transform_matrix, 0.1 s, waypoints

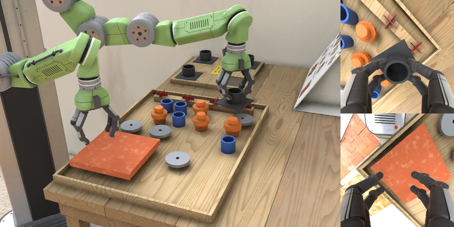R 469 161 922, 0 -1 -100, -8 100 -1, 61, tips 19 -38 147, 18 38 147, -18 38 147, -18 -38 147. L 425 655 917, -1 -1 -100, 14 99 -1, 37, tips 19 26 146, 18 -27 146, -18 -27 146, -18 26 146. Base. Camera 1517 -57 1515, -82 35 -46, 42 91 -5
right matrix: -0.997 -0.079 0.002 0.469 -0.079 0.997 -0.006 0.161 -0.002 -0.006 -1.000 0.922; gripper: 0.061; thumb: 0.019 -0.038 0.147; index: 0.018 0.038 0.147; middle: -0.018 0.038 0.147; ring: -0.018 -0.038 0.147
left matrix: -0.991 0.136 -0.006 0.425 0.136 0.991 -0.006 0.655 0.005 -0.007 -1.000 0.917; gripper: 0.037; thumb: 0.019 0.026 0.146; index: 0.018 -0.027 0.146; middle: -0.018 -0.027 0.146; ring: -0.018 0.026 0.146
base: 0.000 0.000 0.000

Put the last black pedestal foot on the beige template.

right matrix: -0.997 -0.078 0.003 0.468 -0.078 0.997 -0.004 0.162 -0.003 -0.004 -1.000 0.922; index: 0.018 0.039 0.147
left matrix: -0.991 0.136 -0.005 0.424 0.136 0.991 -0.007 0.656 0.004 -0.008 -1.000 0.917; gripper: 0.023; thumb: 0.018 0.006 0.139; index: 0.018 0.005 0.133; middle: -0.018 0.005 0.133; ring: -0.018 -0.004 0.134
base: -0.027 0.013 0.066
